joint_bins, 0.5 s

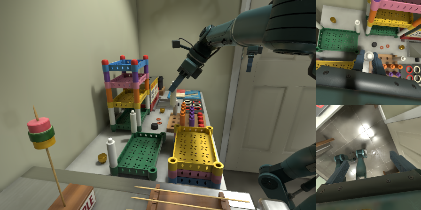R joints 112 72 -96 126 -76 98 -126, 347 -288 233, 0 0 -100, 0 -100 0, 110. L joints 102 41 -100 100 -115 74 74, 586 197 216, 57 10 -82, 17 -99 0, 21. Torso joints 341. Base. Camera 348 751 379, 45 -82 -36, -88 -48 -2

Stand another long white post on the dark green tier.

128 128 128 128 128 128 128 255 138 208 129 163 136 120 81 1 128 128 128 128
